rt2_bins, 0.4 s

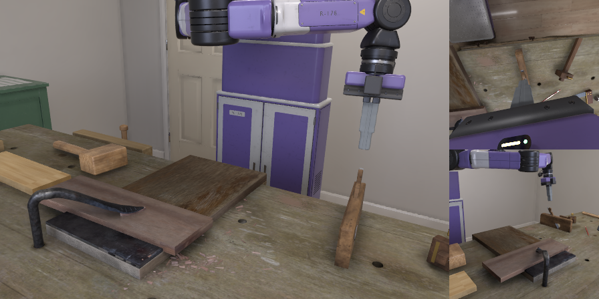R 496 562 188, 20 3 -98, -12 99 0, 0. Camera 1299 701 436, -81 -48 -33, -52 85 2

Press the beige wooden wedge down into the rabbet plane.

0 135 130 92 128 128 126 255
